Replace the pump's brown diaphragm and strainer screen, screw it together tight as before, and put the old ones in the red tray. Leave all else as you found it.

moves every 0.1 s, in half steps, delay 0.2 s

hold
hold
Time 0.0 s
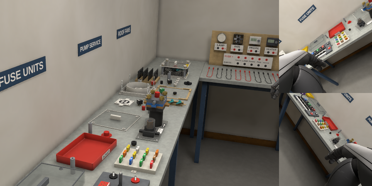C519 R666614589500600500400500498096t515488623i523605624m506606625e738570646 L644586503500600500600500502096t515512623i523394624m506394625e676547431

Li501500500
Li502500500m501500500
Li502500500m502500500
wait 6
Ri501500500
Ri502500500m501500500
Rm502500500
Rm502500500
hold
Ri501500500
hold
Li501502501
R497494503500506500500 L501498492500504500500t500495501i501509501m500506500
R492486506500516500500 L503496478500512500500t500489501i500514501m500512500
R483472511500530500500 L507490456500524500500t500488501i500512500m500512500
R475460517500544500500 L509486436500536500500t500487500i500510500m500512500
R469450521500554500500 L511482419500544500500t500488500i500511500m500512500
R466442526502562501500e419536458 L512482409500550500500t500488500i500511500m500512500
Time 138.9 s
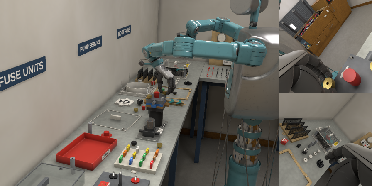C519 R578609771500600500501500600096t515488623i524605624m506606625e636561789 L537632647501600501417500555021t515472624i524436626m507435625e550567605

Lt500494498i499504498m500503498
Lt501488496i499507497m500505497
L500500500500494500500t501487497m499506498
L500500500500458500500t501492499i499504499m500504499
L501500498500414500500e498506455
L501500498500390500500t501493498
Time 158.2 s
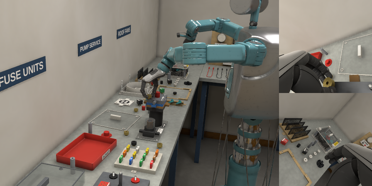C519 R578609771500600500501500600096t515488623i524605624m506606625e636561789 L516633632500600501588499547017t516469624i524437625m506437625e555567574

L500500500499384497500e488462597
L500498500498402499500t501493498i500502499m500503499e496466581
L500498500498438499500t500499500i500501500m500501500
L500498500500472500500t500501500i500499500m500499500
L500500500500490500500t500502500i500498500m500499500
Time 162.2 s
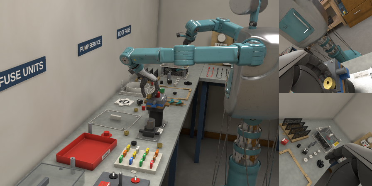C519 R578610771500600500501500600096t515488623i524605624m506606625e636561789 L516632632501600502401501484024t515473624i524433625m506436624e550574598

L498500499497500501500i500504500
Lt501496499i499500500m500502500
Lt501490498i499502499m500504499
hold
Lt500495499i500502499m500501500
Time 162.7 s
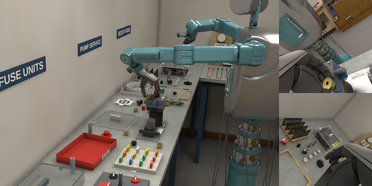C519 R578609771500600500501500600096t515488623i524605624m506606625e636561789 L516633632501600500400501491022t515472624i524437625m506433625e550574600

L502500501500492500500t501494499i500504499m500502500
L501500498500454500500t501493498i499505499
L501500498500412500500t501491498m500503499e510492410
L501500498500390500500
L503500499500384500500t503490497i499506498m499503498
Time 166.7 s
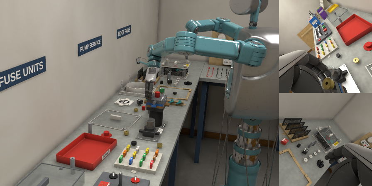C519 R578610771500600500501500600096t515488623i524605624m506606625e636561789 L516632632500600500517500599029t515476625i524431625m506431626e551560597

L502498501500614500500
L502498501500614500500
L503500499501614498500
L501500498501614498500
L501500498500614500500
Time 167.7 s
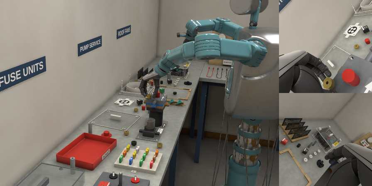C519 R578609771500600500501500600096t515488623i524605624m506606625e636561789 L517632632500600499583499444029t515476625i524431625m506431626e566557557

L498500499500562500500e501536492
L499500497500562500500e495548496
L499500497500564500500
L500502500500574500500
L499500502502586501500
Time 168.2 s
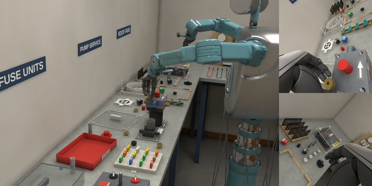C519 R578609771500600500501500600096t515488623i524605624m506606625e636561789 L516632632500600500541499409029t515476625i524431625m506431626e566563555

L500500500502598501500
L500502500500608500500
L499502502499616502500e451514606
L499502502499618502500
L499502502497616501500
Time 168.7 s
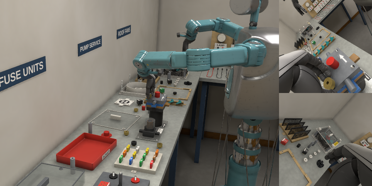C519 R578609771500600500501500600096t515488623i524605624m506606625e636562789 L516632632500600500463500407029t515476625i524431625m506431626e558572568

L499504502497614501500t500498500m500501500
L502504501496592499500t500493500i500505500m501504500e489498600
L503502499496556501500m501498501
L501502498497526503500t500494500i500505500
L499500497t500497499i500501500m500501500
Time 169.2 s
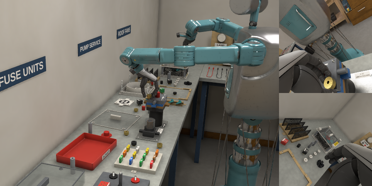C519 R578610771500600500501500600096t515488623i524605624m506606625e636561789 L516632632501600502402502480024t515473625i524432625m506437624e550574597

Lt501492498i500502499m500505499
Lt501487496i499504499m499507498
Lt501485495i499505498m499506497
L501500498498490499500
L501500498500450500500t501485496i499505499m500506498
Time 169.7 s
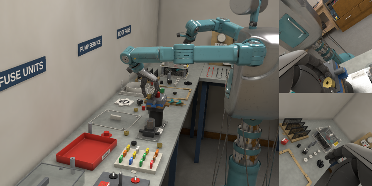C519 R578609771500600500501500600096t515488623i524605624m506606625e636561789 L516632632500600501400500491018t515470625i524437625m507437625e550573600

L503500499499408502500t502485496
L503500499500386500500e521492378
L502500501500384500500m500507498
L502500501500384500500
L503500499502384501500e548484390
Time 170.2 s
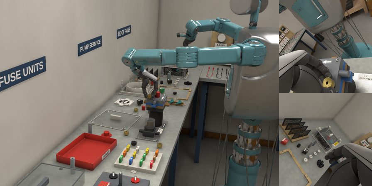C519 R578609771500600500501500600096t515488623i524605624m506606625e636562789 L516633632500600500420500441017t514469624i523438625m506437625e552573584

L503500499502390501500
L500500500502396501500e542464434
L500500500502410501500
L502500501502426501500
L502500501500434500500
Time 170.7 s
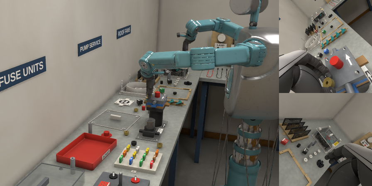C519 R578609771500600500501500600096t515488623i524605624m506606625e636561789 L516632632500600499507499400017t514469624i523437625m507437625e563568559

L502500501501436498500
L502502501501434498500e506502494
L502502501500432500500e503526492
L502500501500430500500
L500500500500420500500
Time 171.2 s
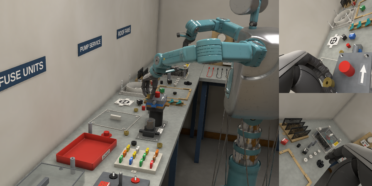C519 R578609771500600500501500600096t515488623i524605624m506606625e636561789 L517632632500600500564500423017t514469624i523437625m507437626e567561554

L499500502500404500500t503487496m499509496
L499500502500392500500
L499500502498386499500
L499500502498384499500e451504595
L497500501498384499500
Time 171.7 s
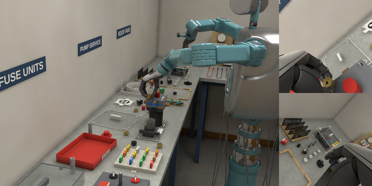C519 R578609771500600500501500600096t515488623i524605624m506606625e636561789 L517632632500600501600500491017t515469624i523437625m506437625e562566561

L498500499498382499500e466512600
L500500500499382497500e474496601
L502500501499384497500e481476599
L500500500498384499500m500507497e489468594
L500498500498408499500t501493498i500502499m500503499e497474571
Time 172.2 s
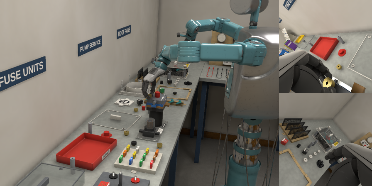C519 R578609771500600500501500600096t515488623i524605624m506606625e636561789 L516632632500600501558499581017t515469624i523438625m506437625e552567585

L500498500500446500500t499500500i500501500m500500501
L500500500500478500500t500501500i500499500m500499500
L502500501t500502500i500498500m500499499
L502500501500498500500t500502500i500497500m500498499
L500500500500500500500t500503500i500497500m500497500
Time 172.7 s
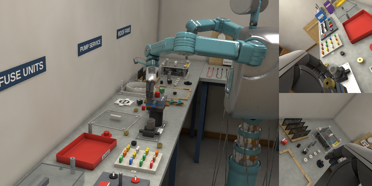C519 R578609771500600500501500600096t515488623i524605624m506606625e636561789 L516632632500600500495500600020t514471625i523437625m506436626e551562600

Lt500504500i500496500m500496500
Lt501503500
L500500500500510500500m500498500e501490498
L500500500500550500500e503478478
L500498500500592500500
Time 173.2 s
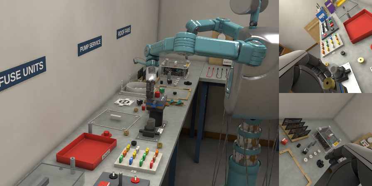C519 R578609771500600500501500600096t515488623i524605624m506606625e636561789 L516632632500600500495500600028t515475625i524432625m506431625e551562600

L503496499500612500500
L503496499500614500500e517466426
L502498501500614500500
L502498501500614500500
L503500499501614498500
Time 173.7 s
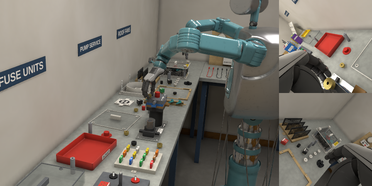C519 R578609771500600500501500600096t515488623i524605624m506606625e636561789 L516632632500600500565500576029t515475624i524431625m506431625e553556588

L501500498501614498500e541522392
L501500498502614501500
Re499502502 L501500498502610501500e542510426
L499498497500592500500
L497498497501574498500
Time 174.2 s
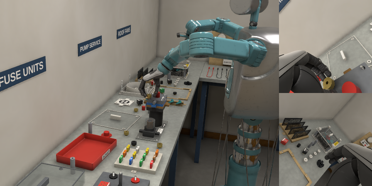C519 R578610771500600500501500600096t515488623i524605624m506606625e636561789 L517632632500600499598500482029t515475624i524431625m506431625e562557563

L496500499501566498500
L496500499502562501500
Re501500498 L496500499501560503500e501526492
L498500499500560500500e496550494
L501500498500562500500
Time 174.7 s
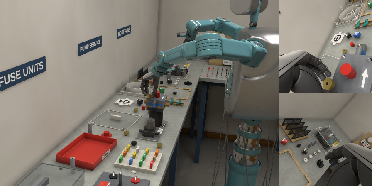C519 R578609771500600500501500600096t515488623i524605624m506606625e636561789 L517632632501600500563499422029t515475624i524431625m506431625e567557556

L501502498500572500500
L498500499500584500500
L499500502500594500500
L499500502500604500500
L499502502500612500500e452518598
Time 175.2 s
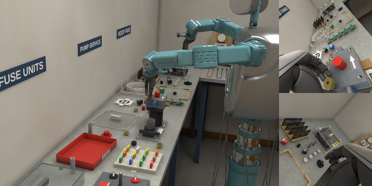C519 R578609771500600500501500600096t515488623i524605624m506606625e636562789 L516632632500600499506499400029t515475624i524431625m506431625e564568559

L499504502500616500500
L500502500499616502500
L500502500499616502500e472504624
L501502498497606501500t500495500i500503500m500502501
L502502501496570501500t500494500i500504500m501502502
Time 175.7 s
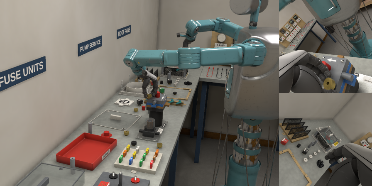C519 R578609771500600500501500600096t515488623i524605624m506606625e636562789 L516632632500600501420501440029t515475624i524431625m506432625e552573583

L503502499496536501500i500504500m500497501
L499502497t499500500i500505500m500497500
Lt500498499i501500500m500501500
Lt500494498i500501499m500505499
Lt501489497i499502499m500507498
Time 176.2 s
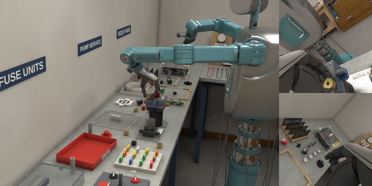C519 R578609771500600500501500600096t515488623i524605624m506606625e636562789 L516632632501600501400501491022t515472625i524436625m506434625e550574600

Lt501487497i499504499m500506498
L500498500499468502500
L501500498499422502500e506494420
L501500498500392500500t501488497i499504499m499506498
L503500499500384500500
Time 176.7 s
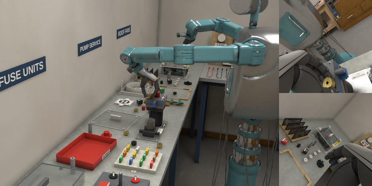C519 R578610771500600500501500600096t515488623i524605624m506606625e636562789 L516632632500600500401500483017t515469624i523437625m507437625e550574598

L503500499500384500500t501488496m499507497e538488376
L503500499502384501500t501487496i500505499m500508497
L502500501502388501500
L500500500502394501500e545470424
L500500500502406501500
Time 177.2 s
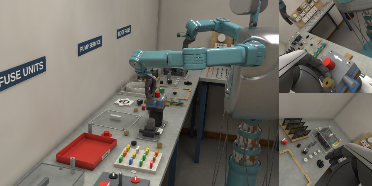C519 R578609771500600500501500600096t515488623i524605624m506606625e636562789 L516632632500600499462499407017t515469624i523438625m506437625e558571568

L500500500502420501500e526458469
L500500500500432500500
L502500501500436500500e512472489
L502500501500434500500e510494491
L502500501501432498500e505514491
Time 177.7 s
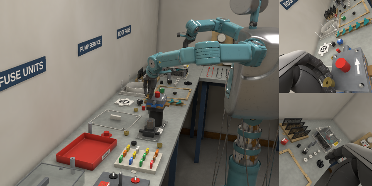C519 R578609771500600500501500600096t515488623i524605624m506606625e636562789 L516632632500600500541500409016t515469624i524438625m506437625e566562556

L502500501500432500500e499528496
L500500500500424500500
L500500500500410500500
L500498500500398500500t503487496
L499500502500388500500e453500575
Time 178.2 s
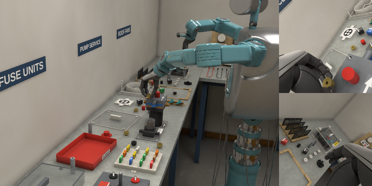C519 R578609771500600500501500600096t515488623i524605624m506606625e636562789 L517632632500600500586500449016t514469624i524438625m506436625e566565555

L499500502498384499500
L499498502498384499500
L500498500498384499500e461510601
L500500500498382499500e469502602
L500500500497382497500e478482600
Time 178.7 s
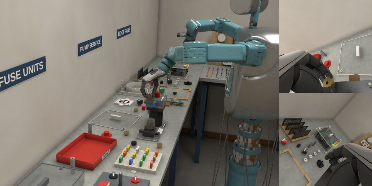C519 R578609771500600500501500600096t515488623i524605624m506606625e636562789 L516632632500600501590500543016t515469624i524438625m506437625e556566573

L500500500499382497500e487466599
L500498500498394499500t501491498i499503499m500505498e495470583
L500498500498430499500t500498500i500501500m500501500
L500498500500466500500t500501500i500499500m500499500e499498523
Lt500501500i500498500m500499500
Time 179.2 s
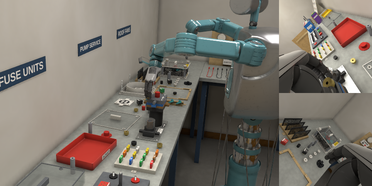C519 R578609771500600500501500600096t515488623i524605624m506606625e636561789 L516632632500600500510500600016t515469624i524438625m506437625e551562598

L502500501500498500500t500501500i500498500m500498500
Lt500502500i500497500m500498500
Lt500504500i500496500m500496500
L500500500m500497500
hold
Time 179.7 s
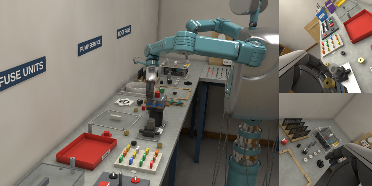C519 R578609771500600500501500600096t515488623i524605624m506606625e636562789 L516632632500600500494500600022t515471624i524435625m506434625e551562600

L500500500500518500500i500498500
L500498500500560500500
L500498500500596500500t500501500e509466448
L500498500500612500500
L502498501500614500500e518468424
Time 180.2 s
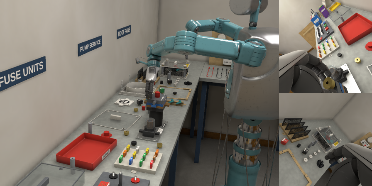C519 R578609771500600500501500600096t515488623i524605624m506606625e636562789 L516632633500600500513500599029t515475624i524431625m507431625e551560598

L503498499500614500500
L503498499500614500500
L503500499501616498500
L501500498500616500500
L501500498500614500500
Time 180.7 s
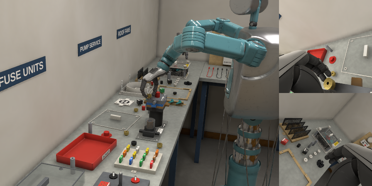C519 R578609771500600500501500600096t515488623i524605624m506606625e636562789 L516631632500600500592500539029t515475624i524431625m507431625e556554577

L501500498500606500500
L499500497503588499500
L496500499503570499500
L496500499500564500500
L496500499500562500500
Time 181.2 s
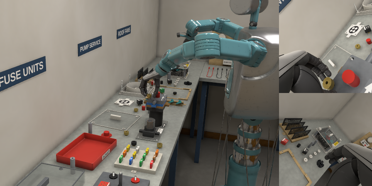C519 R578609771500600500501500600096t515488623i524605624m506606625e636562789 L517631632500600499584499446030t515475624i524431625m507431625e566557557

Re501500498 L496498499500562500500e499530491
L498500499500562500500e496554492
Re502494501 L501502498500562500500
L501502498500572500500
L500498500502586501500
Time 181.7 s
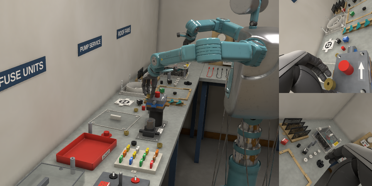C519 R578609771500600500501500600096t515488623i524605624m506606625e636562789 L516631632500600499543499410030t515475624i524431625m507431625e566562555

L500500500502596501500
L499502502500606500500
L499504502500614500500e450516603
L499504502500616500500
L497502501499616502500
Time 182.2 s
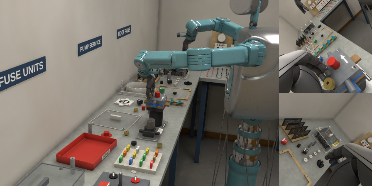C519 R578609771500600500501500600096t515488623i524605624m506606625e636561789 L516631632500600500466500406030t515475624i524431625m507431625e559571567

L498502499497616501500
L503502499496600501500t501495500i500504500m500504500e485498605
L504502501497562501500m500503501
L500500500497530503500t500495500i500504500m500503501
Lt500501500i500504500
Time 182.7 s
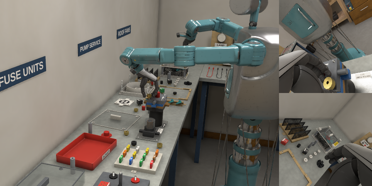C519 R578610771500600500501500600096t515488623i524605624m506606625e636561789 L516632632501600501402501478026t515475624i524432625m506436624e550574596

Lt500501500i500504500m500501500
Lt500496499i499500500m500502499
Lt501492498i499500499m500504498
hold
Lt501493498i500502499
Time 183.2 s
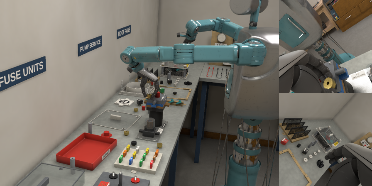C519 R578609771500600500501500600096t515488623i524605624m506606625e636561789 L516632632500600500400500491019t515471624i524436625m506438625e550573600

L501500498500480500500t500492498i500504499m500505498
L501502498500436500500m500506498
L501502498500400500500t501491498e513496399
L501500498500386500500t502489497
L501500496500384500500t503488497i499504499m500507497
L503500499502382501500e543488380
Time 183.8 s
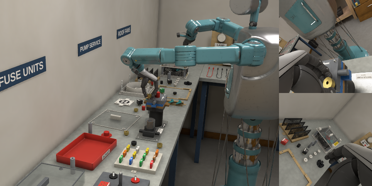C519 R578609771500600500501500600096t515488623i524605624m506606625e636561789 L516632632500600500412500453017t514470624i524437624m506438625e551573589

L503500499502386501500
L503500499503392499500i499505499e548474415
L503500499503400499500e540462440
L503500499502414501500
L504500499502428501500
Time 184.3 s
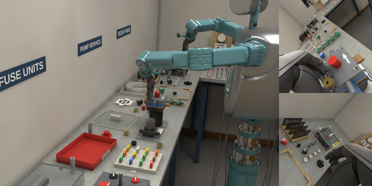C519 R578609771500600500501500600096t515488623i524605624m506606625e636561789 L516632632500600499494499400016t515469624i524437625m506438625e562569561

L504500501500434500500
L504500501501436498500e508484494
L506500502500434500500e507508492
L504500501500432500500e499526497
L504500501500428500500
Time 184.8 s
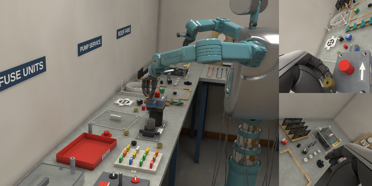C519 R578610771500600500501500600096t515488623i524605624m506606625e636561789 L516632632500600500558499418016t515469624i524437625m506438625e567561555

L501500503500416500500
L501500503499402502500
L501500503499392502500
L501500504499386502500
L499500504500384500500e453500600
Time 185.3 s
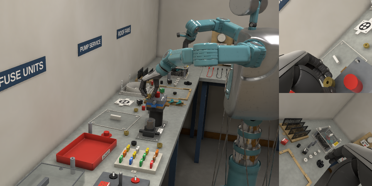C519 R578609771500600500501500600096t515488623i524605624m506606625e636562789 L516632632501600500597499477016t515469624i524437625m506438625e563565559

L499500504498384499500
L499500502497384501500
L499502502497384501500e476504595
L499500502498384499500e484474596
L499498502498388499500e492462592
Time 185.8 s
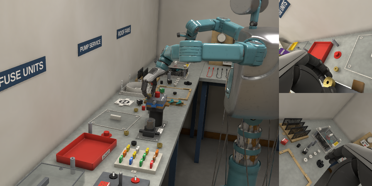C519 R578609771500600500501500600096t515488623i524605624m506606625e636561789 L516632632500600501569499572016t516469624i524437625m506438625e553567582

L499494502498420499500e499468565
L497492501499458502500
L498492499499484502500
Lt501491498i499504499m500506498
Lt500493498i499503499m500505498
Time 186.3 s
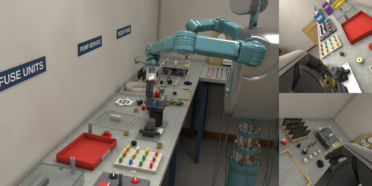C519 R578609771500600500501500600096t515488623i524605624m506606625e636561789 L516631632500600500497500600016t516469624i524437625m506438625e551561600

hold
L502500501500500500500
hold
hold
L499484497500504500500
L494470494500510500500
